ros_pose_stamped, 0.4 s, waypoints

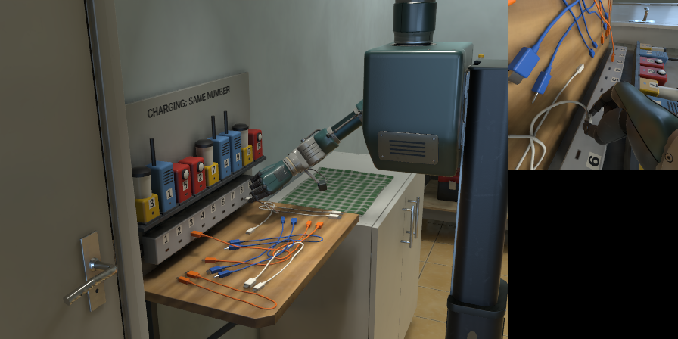R 555 -322 67, 80 -3 -60, 2 100 -3, 6, tips 17 32 124, 16 60 125, 7 45 64, -10 43 57, -22 41 52. Base. Camera -146 1043 625, 43 -85 -29, -90 -44 -3
pose: {position: {x: 0.5551, y: -0.3223, z: 0.0665}, orientation: {x: 0.002, y: 0.896, z: -0.016, w: 0.445}}
gripper: {position: 0.0055}
thumb: {thumb_x: 0.0170, thumb_y: 0.0316, thumb_z: 0.1238}
index: {index_x: 0.0157, index_y: 0.0598, index_z: 0.1248}
middle: {middle_x: 0.0066, middle_y: 0.0446, middle_z: 0.0640}
ring: {ring_x: -0.0099, ring_y: 0.0429, ring_z: 0.0568}
little: {little_x: -0.0215, little_y: 0.0411, little_z: 0.0520}
base: {forward: 0.0000, left: 0.0000, turn_left: 0.000}

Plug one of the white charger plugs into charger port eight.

pose: {position: {x: 0.5567, y: -0.3230, z: 0.0653}, orientation: {x: -0.047, y: 0.899, z: -0.012, w: 0.436}}
gripper: {position: 0.0000}
thumb: {thumb_x: 0.0167, thumb_y: 0.0368, thumb_z: 0.1227}
index: {index_x: 0.0156, index_y: 0.0550, index_z: 0.1238}
middle: {middle_x: 0.0066, middle_y: 0.0446, middle_z: 0.0647}
ring: {ring_x: -0.0099, ring_y: 0.0419, ring_z: 0.0578}
little: {little_x: -0.0215, little_y: 0.0415, little_z: 0.0519}
base: {forward: 0.0001, left: -0.0001, turn_left: 0.000}
